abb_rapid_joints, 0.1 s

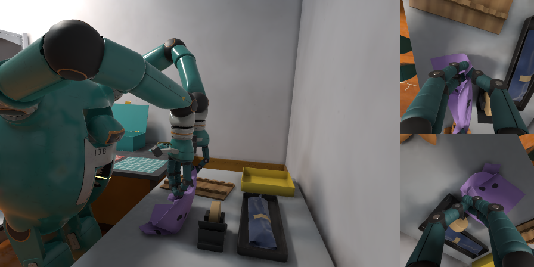R joints 106 56 -96 108 101 -71 -65, 430 -131 146, -1 0 -100, -71 71 1, 0, tips 0 -4 145, 12 -1 144, -12 7 147. L joints 131 35 -128 100 -54 51 62, 438 78 144, 0 8 -100, 100 -1 0, 0, tips 0 5 145, 12 -5 147, -12 -2 147. Torso joints 479. Base. Camera 580 -788 420, -15 98 -17, 99 16 5
T_ROB_R: MoveAbsJ [105.9,56.1,-96.3,107.6,101.2,-70.8,-65.4], vmax, fine, tool0;
T_ROB_R: g_MoveTo 0.0;
T_ROB_R: Set_thumb [0.0,-4.3,145.3];
T_ROB_R: Set_index [11.5,-1.3,144.3];
T_ROB_R: Set_middle [-11.5,7.5,147.4];
T_ROB_L: MoveAbsJ [131.3,34.7,-128.1,99.7,-53.7,50.7,62.5], vmax, fine, tool0;
T_ROB_L: g_MoveTo 0.0;
T_ROB_L: Set_thumb [0.0,5.4,145.2];
T_ROB_L: Set_index [11.5,-5.0,147.0];
T_ROB_L: Set_middle [-11.5,-2.4,147.4];
Set_torso [479.0];
Set_base [0.0,0.0,0.0];

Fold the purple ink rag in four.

T_ROB_R: MoveAbsJ [104.7,54.9,-96.4,104.8,100.5,-70.4,-66.9], vmax, fine, tool0;
T_ROB_R: Set_thumb [0.0,10.8,137.1];
T_ROB_R: Set_index [11.5,-7.2,141.1];
T_ROB_R: Set_middle [-11.5,-7.2,140.8];
T_ROB_L: MoveAbsJ [129.3,33.8,-128.2,96.8,-54.1,50.7,61.4], vmax, fine, tool0;
T_ROB_L: Set_thumb [0.0,-8.9,137.6];
T_ROB_L: Set_index [11.5,7.9,140.9];
T_ROB_L: Set_middle [-11.5,10.3,141.1];
Set_base [0.2,0.0,0.0];
